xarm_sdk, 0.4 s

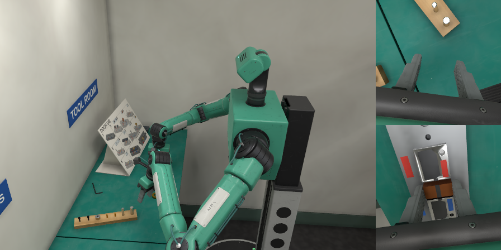R 492 -219 46, 0 -1 -100, 100 2 0, 39. L 489 178 154, 33 -5 -94, -50 -85 -13, 49. Base. Camera 247 1253 1071, 6 -88 -46, -100 -8 3
right.set_servo_cartesian([492.2, -219.3, 46.4, 179.8, 0.3, 91.2])
right.set_gripper_position(304)
left.set_servo_cartesian([489.0, 178.4, 153.6, -172.3, -17.8, -32.9])
left.set_gripper_position(376)
base.move(0.0, 0.0, 0.0)

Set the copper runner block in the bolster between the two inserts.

right.set_servo_cartesian([492.0, -219.3, 43.2, 179.8, 0.3, 91.2])
right.set_gripper_position(227)
left.set_servo_cartesian([488.9, 178.4, 153.7, -172.3, -17.8, -32.9])
